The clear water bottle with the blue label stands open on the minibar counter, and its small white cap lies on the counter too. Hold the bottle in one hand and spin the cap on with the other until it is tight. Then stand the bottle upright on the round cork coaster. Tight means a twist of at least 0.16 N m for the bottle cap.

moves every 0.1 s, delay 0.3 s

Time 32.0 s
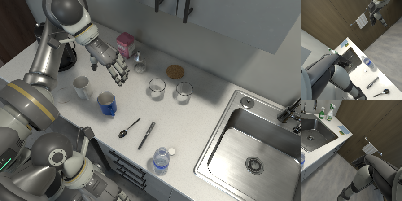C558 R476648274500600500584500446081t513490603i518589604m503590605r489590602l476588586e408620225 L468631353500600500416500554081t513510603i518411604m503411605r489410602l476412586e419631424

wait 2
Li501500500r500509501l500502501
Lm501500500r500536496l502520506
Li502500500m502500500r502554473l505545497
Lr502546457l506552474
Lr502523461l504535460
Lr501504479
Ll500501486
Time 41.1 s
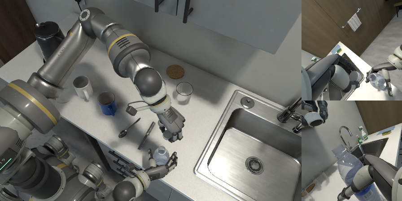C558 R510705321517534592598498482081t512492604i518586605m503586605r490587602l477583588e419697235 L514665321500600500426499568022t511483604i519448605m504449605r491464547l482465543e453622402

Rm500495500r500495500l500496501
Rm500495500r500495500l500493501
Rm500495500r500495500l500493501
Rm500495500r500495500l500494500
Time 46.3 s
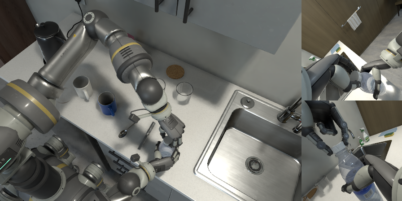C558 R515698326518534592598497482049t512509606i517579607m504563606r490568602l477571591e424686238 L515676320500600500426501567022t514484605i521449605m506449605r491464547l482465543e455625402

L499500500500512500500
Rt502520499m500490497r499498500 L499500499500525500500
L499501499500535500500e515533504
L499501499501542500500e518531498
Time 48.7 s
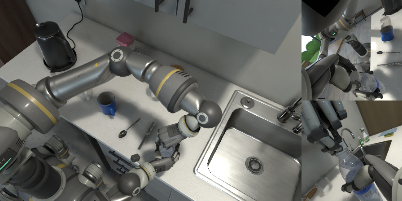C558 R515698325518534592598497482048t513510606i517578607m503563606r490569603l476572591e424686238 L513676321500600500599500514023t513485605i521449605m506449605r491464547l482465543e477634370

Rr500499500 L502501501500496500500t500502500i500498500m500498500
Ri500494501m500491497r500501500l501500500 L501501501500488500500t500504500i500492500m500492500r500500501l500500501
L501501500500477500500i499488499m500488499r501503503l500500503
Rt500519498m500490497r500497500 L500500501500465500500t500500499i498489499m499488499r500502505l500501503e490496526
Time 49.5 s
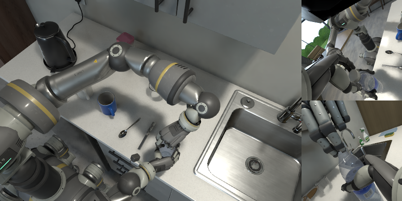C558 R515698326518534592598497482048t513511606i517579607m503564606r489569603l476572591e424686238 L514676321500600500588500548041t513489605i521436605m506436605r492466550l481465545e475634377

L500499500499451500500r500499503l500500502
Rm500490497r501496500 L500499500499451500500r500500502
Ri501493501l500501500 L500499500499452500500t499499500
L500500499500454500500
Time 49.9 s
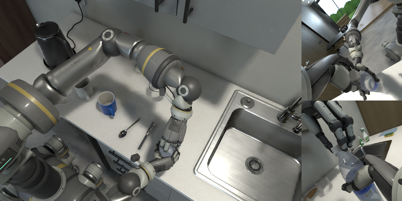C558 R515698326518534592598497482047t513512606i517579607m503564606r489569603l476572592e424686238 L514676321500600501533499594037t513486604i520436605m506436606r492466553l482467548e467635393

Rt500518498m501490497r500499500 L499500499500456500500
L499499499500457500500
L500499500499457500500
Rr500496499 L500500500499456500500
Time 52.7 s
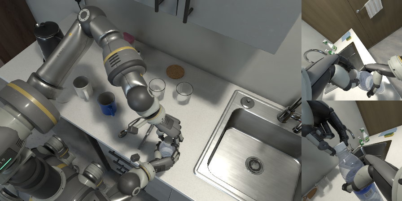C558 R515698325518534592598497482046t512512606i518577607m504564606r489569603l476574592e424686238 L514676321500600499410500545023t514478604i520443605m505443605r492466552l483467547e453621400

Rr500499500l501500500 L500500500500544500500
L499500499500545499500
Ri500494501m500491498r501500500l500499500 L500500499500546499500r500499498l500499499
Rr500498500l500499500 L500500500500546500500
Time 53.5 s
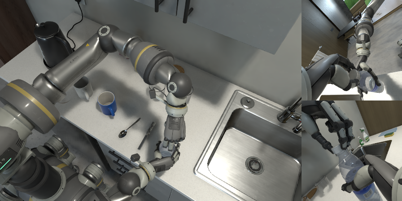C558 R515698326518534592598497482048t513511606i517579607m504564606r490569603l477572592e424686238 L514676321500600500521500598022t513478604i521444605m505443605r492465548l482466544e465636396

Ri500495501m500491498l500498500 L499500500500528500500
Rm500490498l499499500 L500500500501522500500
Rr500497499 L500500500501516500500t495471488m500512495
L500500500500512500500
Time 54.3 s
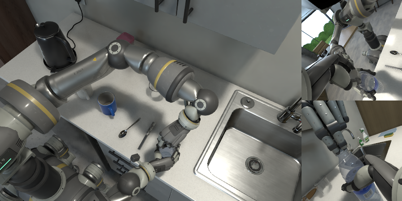C558 R515698325519534592598497481048t513511606i517580607m503563607r489568603l476572592e424687238 L514676321500600499588500548022t519478604i519444605m504445605r492464547l482465543e475634376

Rm500490497r500496500l501499500 Lt492475490i499513496m500510496
Lt496489498i500505499m500504499
L500500500500499500500t501500500i499500500m500499500
Ri500495501m501490497r500499500 Lt502500500i500499500
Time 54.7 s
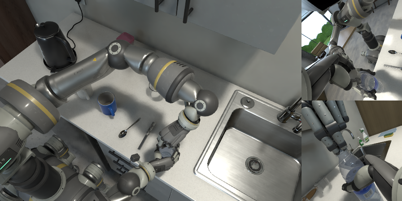C558 R515698325519534592598497481046t512512606i517578607m503564607r489569603l476572592e424687238 L514676321501600499588500547022t518479604i519444605m504445605r492464547l482465543e475634377

Lt501500500
Li500499500m500499500
Rr501497500l500499500 Lt499501500i500498500m500497500
Lt497505499i500494500m500493500r500500501l500500501
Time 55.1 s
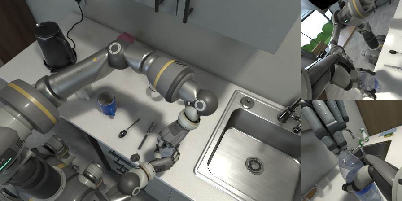C558 R515698325519534592598497481046t512512606i517578607m503563606r489569603l477572591e424687238 L514676321501600499587500549026t519481605i519442605m504444605r492464547l482465543e475634377

Lt494507499i501493500m501492500r500500503l500501503
Rr500499500 Lt495505500i501496500r500501503
Lt496502500r500502505l501502505
L500499500t498499500r500501503l500500503
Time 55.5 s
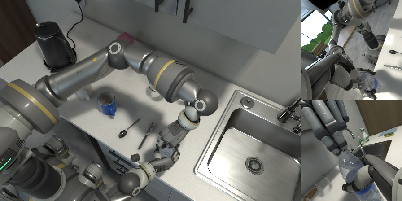C558 R515698325518534592598497482047t512512606i518579607m503563606r490568603l477572591e424686238 L514676321501600499588500548032t518483604i519438605m504439605r492464548l482465543e475634377

R500503500 L500494500r499500503
R500508501 L500487500500498500500t499499500r500500502l500500501
R500512501501500499500 L500481500500492500500r500501502l500500501
R500514501502500499500t501517499 L500478500500484500500r500500502
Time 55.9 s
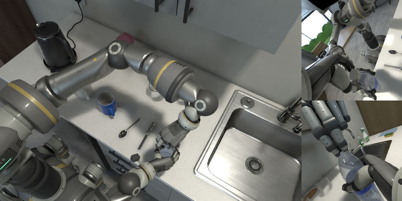C558 R515698325518534592598497482047t512512606i518579607m503563606r490569603l477572591e424686238 L514676321501600499588500548039t513487604i520435605m505435605r492466552l482467548e475633377

R500513500 L500485501500470500500r500500502l500500501
R500508501t502517499r500497499l499499501 L499494501500456500500r500500501l501501501
R500505501r500498500 L499499501499448501500l501500501
R500504500 L500500500499446501500l501500501
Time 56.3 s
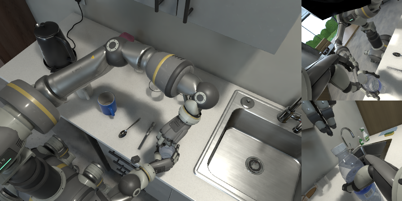C558 R515703326518532593598497482047t512511606i518579607m503563606r490569603l477572591e423690239 L514668321501600500578499563038t513486604i520435605m505435605r492466555l482466549e472631381

Rr500499500l501498500 L500500500499448500500
R500501499 L500500499499452500500
L499500499499468500500
L500500500499487501500
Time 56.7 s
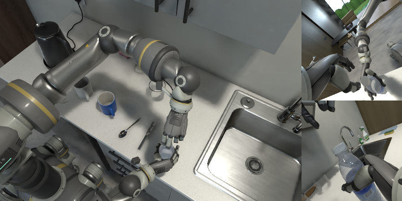C558 R515705326518532593598497482048t513511606i518579607m504563606r490568603l476572592e423691240 L514668321501600500512500599038t513486604i520435605m505435605r492466556l482467550e463633398

L501500500
L501500500500500500500
R500501500
hold
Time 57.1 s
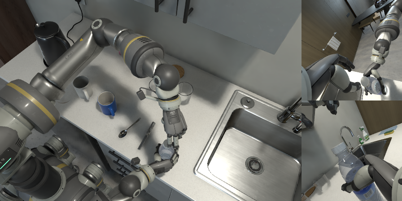C558 R515705326518532593598497482048t513511606i518579607m504563606r490568603l477571592e423691240 L514668321500600499474501597038t513486604i520435605m505435605r492466556l482467550e459633402

L500500500t500502501i500498501
Lt500508501i500490501m500494501r500501507l500501501
Lt500517501i499485501m499485502r499494529l501502517
Lt500521498i498480498m499479500r497468545l498487536
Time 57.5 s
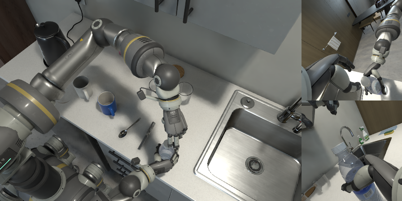C558 R515705326518532593598497482048t513511606i518579607m504563606r490568603l477571592e423691240 L514667321501600499475501597038t513486604i520435605m505435605r492466556l482467550e459633402

Rt499518499i500493501 Lt500517498i498487498m498481499r498445538l494458538
Li499491498r499454520l491447521
Lr500470502l495457501
Lr500488498l500483495
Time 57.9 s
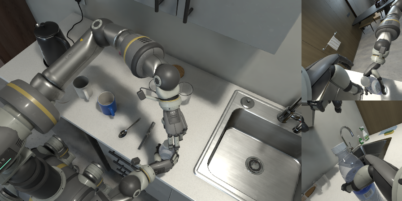C558 R515705326518532593598497482048t513511606i518579607m504563606r490568603l477571592e423691240 L514668321501600499475501597074t513504605i519417606m504418606r491453594l482465577e459633402

Ll501492496
R500500500
hold
hold
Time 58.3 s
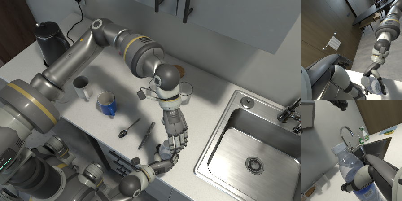C558 R515705326518532593598497482047t513511606i518578607m504563606r490569603l477571592e423691240 L514667321501600499475501597081t512510603i518411604m503411605r490413603l476416588e459633402

hold
hold
hold
hold
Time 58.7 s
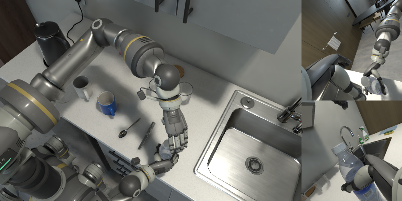C558 R515705326518532593598497482047t513511606i518578607m504563606r490569603l477571592e423691240 L514667321501600499475501597081t512510603i518411604m503411605r490410602l476412586e459633402

hold
Rt499516499l500498501 L500500501499499501500t500499500i500501500m500502500r500502500l500501501
R501501500t499507500i500498500m500496499r500499500l500499500 L500499503498497503500m500501500r500501500l500501500
Rt500499500i500501500m500501500r500501500l500500499 L500498505495495506500
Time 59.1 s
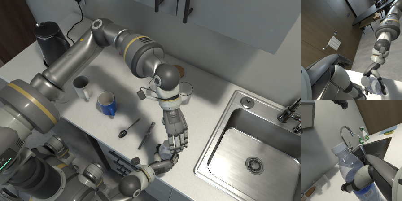C558 R515705326518532593598497482047t513511606i518578607m504563606r490569603l477571592e423691240 L514667321501600499475501597081t512510603i518411604m503411605r490410602l476412586e459633402

R501501500l500501500 L500498506493494508500
R501501499i500501500m500501500r500501500 L500498508492492509500l501501501
R501501499t499501501m500501500r500502500 L500497509491491511500
R501501499t499501501i500500501m500502500r500503500l500502500 L500496510490491511500
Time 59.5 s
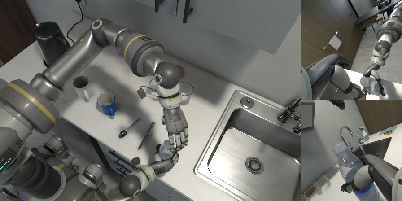C558 R515705326518532593598497482052t513508606i518579607m504564607r490569603l477572591e423691240 L514667322495600494469505595081t512509603i518412604m503412605r490411602l476414586e459636404

R501500499t499496500i500503499m500506499r500507500l500506499 L500497510489490511500l500499500
R500500498t499490498i500505499m500512499r500512499l500511496 L500497509489490512500
R499499496t499487497i499504499m500516499r500515499l500512495 L499497509490491512500
R498496491t499487496i499506498m500515499r500514499l500509495 L499497509490491511500
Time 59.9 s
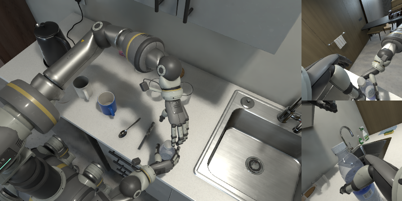C558 R515705325518532593598497482060t514503606i518584606m504566607r490572603l477574592e424690240 L513665326482596478456512589081t512509603i518412604m503412605r490411602l477414587e457643409

R497493485t500490496i499506498m500512499 L499498510490490511500
R495489475t500498499i500502499m500508499 L500500509490490511500
R493485465m500505500 L500503508490491511500
R491481459t500503501 L502509507490491512500
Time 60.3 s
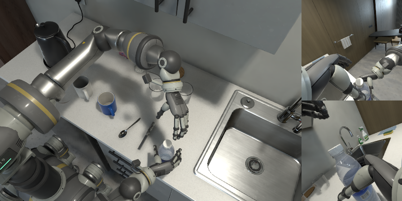C558 R515705323518532593598497481081t512491604i517588605m504581606r490586602l477586587e423690237 L512664328471588462443516581081t512509603i518412604m503412605r490411602l477414587e455649412

R490480457i500499500 L504515507490490512500
R490479457500499500500 L506521507490490511500
R490479457e490423478 L507525506490491511500
R490479457e488425487 L507526506490490511500
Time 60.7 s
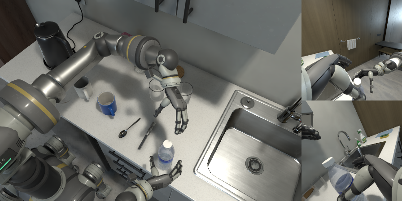C558 R512698307519532593598497481081t512489603i517590604m504590605r490590602l478585587e418678221 L513666332463573442427516567081t512509603i518412604m503412605r490411602l477414587e452664416

R490482462e487443493 L507526506490490511500
R493487472 L507526505490491511500
R496492482 L507526504490491511500
R498496492 L506524504491491510500
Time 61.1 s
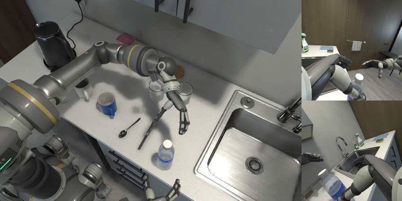C558 R508689288518532593598496482081t513490603i517589604m504590605r490590602l477585587e413649214 L515676334462557427416512553081t512509603i518412604m503412605r490411602l477414587e448677418

R500498498500500500500 L505520504492492509500
R500500500 L504514503495495506500
L502509502497497504500
L501504500
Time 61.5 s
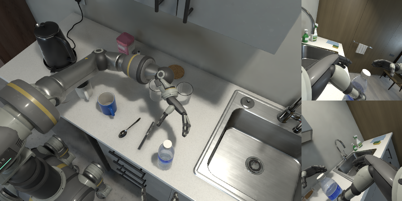C558 R506685282518532593598497482081t513490603i517589604m504590605r490590602l477585587e411644213 L518686336465540415409505540081t512509603i518412604m503412605r490411602l477414587e444686417

Rl499502499
hold
Rl499502499
hold
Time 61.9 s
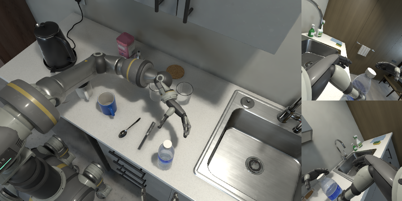C558 R506685282518532593598497482081t513490603i517589604m504590605r490590602l477586587e411644213 L519689336467534412407502536081t512509603i518412604m503412605r490411602l477414587e443688417

hold
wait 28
L499504496
L497510491
L494518483e500503499
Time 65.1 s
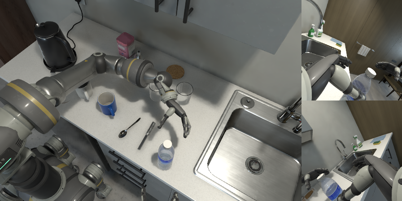C558 R506685282518532593598497482081t513490603i517589604m504590605r490590602l476588586e411644213 L519689336467534412407502536081t512509603i518412604m503412605r490411602l477414587e443688417

L492523477e501503498
L491525474e502505497
L491523474e503506496
L491518477500499500500e503505496
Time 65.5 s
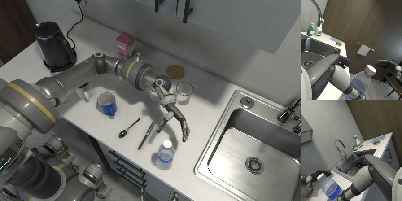C558 R506686282518532593598497482081t513490603i517589604m504590605r490590602l476588586e411644213 L518693332467534412407502536081t512509603i518412604m503412605r490411602l477414587e443689417

L493512481e503503497
L494508487e503502497
L497505492e502501498
L499502496e501500499
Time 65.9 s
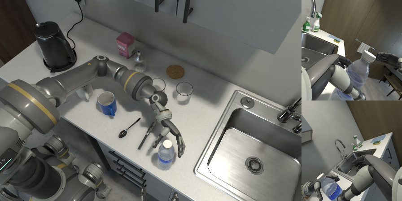C558 R506686282518532593598497482081t513490603i517589604m504590605r490590602l476588586e411644213 L514703321467534412407502536081t512509603i518412604m503412605r490411602l477414587e444691415

Le500500500
hold
hold
hold
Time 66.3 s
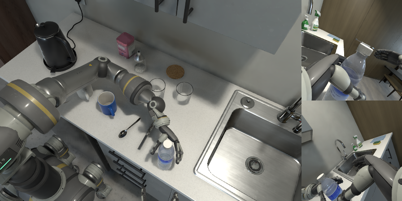C558 R506685282518532593598497482081t513490603i517589604m504590605r490590602l476588586e411644213 L513705317467534412407502536081t512509603i518412604m503412605r490411602l477414587e445692414

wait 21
Lt500499501i500501501r500501500l500501500
Lt500492501i500507501m500504500r500505500l500503502
Lt500491501i500508501m500505500r500506500l500504502
Lm500505500r500506500l499505502
Lt500495500i500504500m500505500r500506500l500503502
Lt500495500i500504500m500505500r500506500
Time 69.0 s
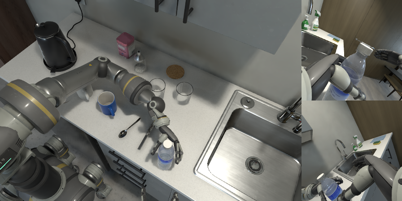C558 R506685282518532593598497482081t513490603i517589604m504590605r490590602l476588586e411644213 L513705317467534412407502536078t513505604i518416605m503413605r490414602l477417588e445692414

Lt500495500i500504500m500505500r500506500l500503501
Lt500494500i500504500m500505500r500506500l500504502
Lt500495500i500504500m500505500r500506500l500505501
Lt500495500i500504500m500505500r500505500l500505500
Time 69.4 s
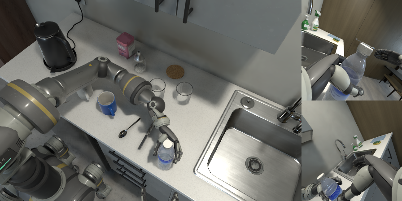C558 R506685282518532593598497482081t513490603i517589604m504590605r490590602l476588586e411644213 L513705317467534412407502536063t513497604i518423606m503420605r490422602l477422591e445692414

Lt500496500i500504500m500505500r500505500
Lt499500500i500504500m500505500r500505500l500504500
Lt500501500i500505500m500505500r500505500l500499500
Li500505500m500505500r499500500
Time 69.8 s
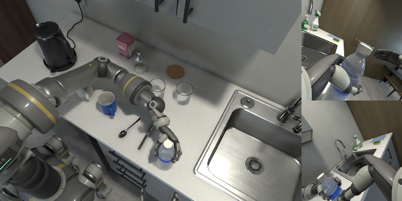C558 R506685282518532593598497482081t513490603i517589604m504590605r490590602l476588586e411644213 L513705317467534412407502536052t513492604i518428605m503426605r490429602l477428592e445692414

Li500505500m500505500r500499500
Li500505500m500505500
Li499500500m500502500
Lt501486499i499505499m500502499r500502500l500501500
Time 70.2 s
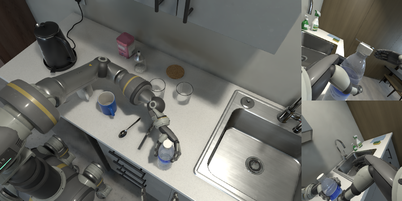C558 R506685282518532593598497482081t513490603i517589604m504590605r490590602l476588586e411644213 L513705317467534412407503536049t512494604i518433605m503432605r489430602l477428592e445692414

Lt502473496i499511498m500505499r500503500l500502500
Lt502466493i500516497m500508498r500504500
Lt502471494i500516497m500510498r500505500l500502501
Lt501471493i500518496m500512497r500506500l500503501
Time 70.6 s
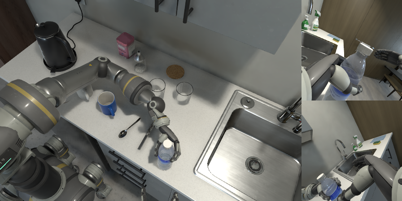C558 R506685282518532593598497482081t513490603i517589604m504590605r490590602l476588586e411644213 L513705317467534412407502536043t513490604i517435605m503433605r490430602l477428592e445692414

Lt501473493
L501498503500499500500t501472493r500506499l500501500
L503494509500496500500
L505486519500491500500t500476495i500513498m501509498
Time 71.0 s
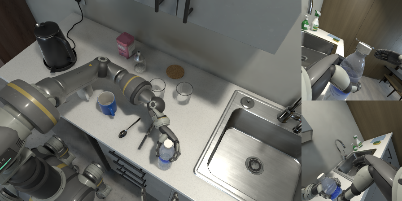C558 R506685282518532593598497482081t513490603i517589604m504590605r490590602l476588586e411644213 L513705317467534412407503536038t513487604i518438604m503435605r489432602l477429592e445692414

L507479529500487500500t500481497i500511499m501508499r501504500
L509475536500484500500t500480496m501508498
L511472540500482500500t500476495i500514498m500509498r500505500
L512471541500481499500t501473493i500516497m500509497
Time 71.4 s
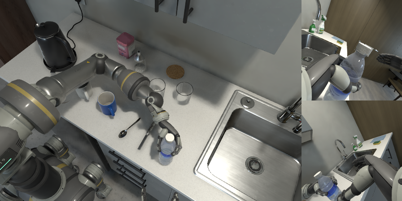C558 R506685282518532593598497482081t513490603i517589604m504590605r490590602l476588586e411644213 L515701323476534409404502527038t513487604i518438604m503435605r489432602l477429592e443689417

L512470541500481499500t501471492
L512469541500481500500t501471493r501506499e480488511
L512470541499481500500i499515497m500509497e482490509
L512471540499481500500e485497506
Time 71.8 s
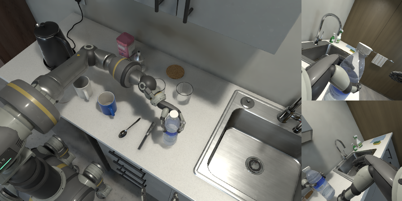C558 R506685282518532593598497482081t513490603i517589604m504590605r490590602l476588586e411644213 L520689340501534406400503500038t513487604i518438605m504436605r489432602l477429592e432683424

L512471541500481500500
L512472540500481500500
L511473539500481500500
L509477538500481500500
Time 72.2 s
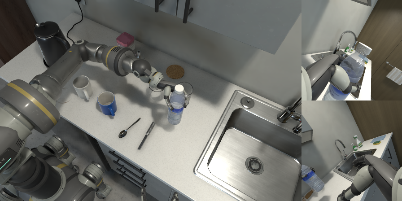C558 R506685282518532593598497482081t513490603i517589604m504590605r490590602l476588586e411644213 L527675360531534411405503468038t513487604i518438605m503436605r490432602l477429592e423680428

L507482536500481500500
L505487533500481500500e497504500
L503491531500481500500e497503500
L502493530500481500500e499504499
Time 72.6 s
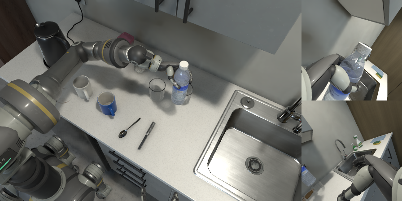C558 R506685282518532593598497482081t513490603i517589604m504590605r490590602l476588586e411644213 L531666375552534421416503446038t512487604i518438605m503436605r490432602l477429592e422682428

L502493530500481500500e501502499
L502493530500481500500
L503493530500481500500
L503493529500481500500
